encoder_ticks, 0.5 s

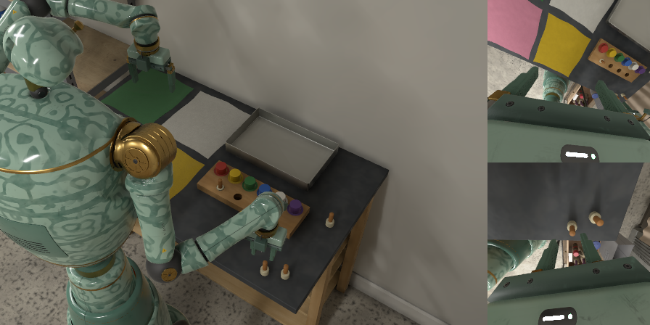R joints -19 5 48 117 150 136 89, 149 -480 101, 0 2 -100, 0 -100 -2, 44. L joints 109 4 -103 88 -100 95 -129, 409 -39 389, 0 0 -100, 0 -100 0, 110. Torso joints 492. Base. Camera -640 -722 1413, 62 24 -75, 36 -93 0
1830,2109,2599,3381,3751,3590,3065,44,3293,2097,874,3048,908,3129,584,110,492,0,0,2048

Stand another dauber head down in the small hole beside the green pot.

1865,2074,2640,3343,3731,3552,3017,44,3293,2097,874,3048,908,3129,584,110,492,0,0,2048
